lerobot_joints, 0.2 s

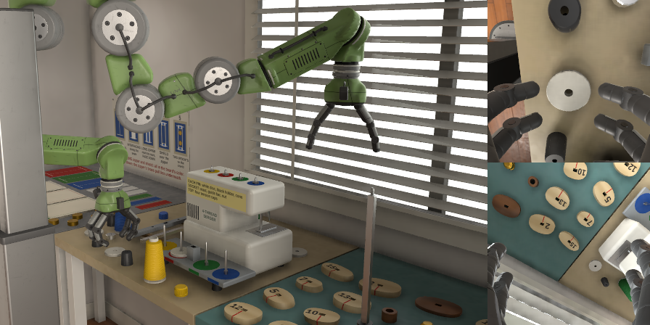R joints 36 12 86 19 110 160 -52, 475 -480 364, 0 0 -100, -59 81 0, 126, tips 18 -74 147, 18 74 147, -18 74 147, -18 -74 147. L joints -37 -55 43 97 148 103 4, 214 98 37, 0 0 -100, 100 0 0, 56, tips 19 36 136, 18 -36 136, -18 -36 136, -18 36 136. Torso joints 831. Base. Camera -572 -1255 606, 67 71 -22, 73 -69 1
{"right_j1.pos": 35.7, "right_j2.pos": 11.5, "right_j3.pos": 86.0, "right_j4.pos": 19.4, "right_j5.pos": 110.1, "right_j6.pos": 159.6, "right_j7.pos": -51.7, "right_grip.pos": 100, "right_thumb_x.pos": 18.4, "right_thumb_y.pos": -73.8, "right_thumb_z.pos": 146.7, "right_index_x.pos": 18.4, "right_index_y.pos": 73.7, "right_index_z.pos": 146.7, "right_middle_x.pos": -18.4, "right_middle_y.pos": 73.7, "right_middle_z.pos": 146.7, "right_ring_x.pos": -18.4, "right_ring_y.pos": -73.7, "right_ring_z.pos": 146.7, "left_j1.pos": -36.7, "left_j2.pos": -54.6, "left_j3.pos": 42.8, "left_j4.pos": 97.3, "left_j5.pos": 147.7, "left_j6.pos": 103.3, "left_j7.pos": 4.4, "left_grip.pos": 45, "left_thumb_x.pos": 18.5, "left_thumb_y.pos": 36.0, "left_thumb_z.pos": 136.3, "left_index_x.pos": 18.4, "left_index_y.pos": -36.5, "left_index_z.pos": 136.1, "left_middle_x.pos": -18.4, "left_middle_y.pos": -35.8, "left_middle_z.pos": 136.0, "left_ring_x.pos": -18.4, "left_ring_y.pos": 35.6, "left_ring_z.pos": 136.1, "t1.pos": 831.3, "forward.pos": 0.0, "left.pos": 0.0, "turn_left.pos": 0.0}

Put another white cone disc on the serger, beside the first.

{"right_j1.pos": 35.7, "right_j2.pos": 11.6, "right_j3.pos": 86.0, "right_j4.pos": 19.4, "right_j5.pos": 110.1, "right_j6.pos": 159.6, "right_j7.pos": -51.7, "right_grip.pos": 100, "right_thumb_x.pos": 18.4, "right_thumb_y.pos": -73.8, "right_thumb_z.pos": 146.7, "right_index_x.pos": 18.4, "right_index_y.pos": 73.6, "right_index_z.pos": 146.7, "right_middle_x.pos": -18.4, "right_middle_y.pos": 73.6, "right_middle_z.pos": 146.7, "right_ring_x.pos": -18.4, "right_ring_y.pos": -73.6, "right_ring_z.pos": 146.7, "left_j1.pos": -37.2, "left_j2.pos": -52.2, "left_j3.pos": 40.3, "left_j4.pos": 94.7, "left_j5.pos": 149.4, "left_j6.pos": 99.5, "left_j7.pos": 5.9, "left_grip.pos": 45, "left_thumb_x.pos": 18.5, "left_thumb_y.pos": 35.4, "left_thumb_z.pos": 136.3, "left_index_x.pos": 18.4, "left_index_y.pos": -36.9, "left_index_z.pos": 136.2, "left_middle_x.pos": -18.4, "left_middle_y.pos": -35.4, "left_middle_z.pos": 136.1, "left_ring_x.pos": -18.4, "left_ring_y.pos": 35.3, "left_ring_z.pos": 136.0, "t1.pos": 831.3, "forward.pos": 0.0, "left.pos": 0.0, "turn_left.pos": 0.0}
